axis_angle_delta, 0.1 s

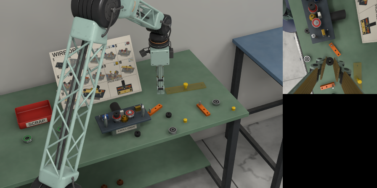R 496 -582 167, 1 -2 -100, 94 -35 2, 26. Base. Camera -893 1 1298, 75 -26 -61, -36 -93 -4

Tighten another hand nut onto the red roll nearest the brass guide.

position: -0.7 5.1 0.4; rotation: 0.07 0.04 1.00 15.6; gripper: 0.0
base: 0.0 0.0 0.0
